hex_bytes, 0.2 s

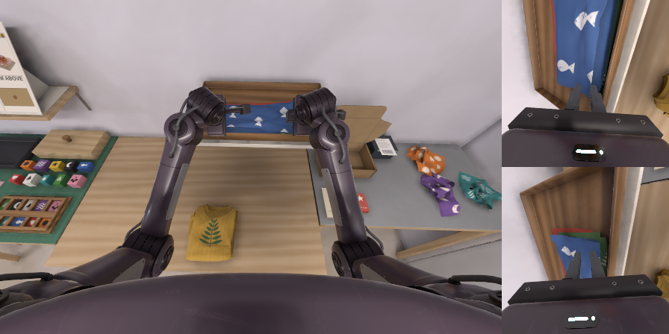R 148 449 497, -1 79 62, 0 62 -79, 17. L -94 449 496, 5 79 61, 0 61 -79, 18. Base. Head 0 55. Camera 1644, 0 82 57, 100 0 0

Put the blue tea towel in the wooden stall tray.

8018067D07F87FE802CDF8048067CF7F67FF801CD9800800800800800
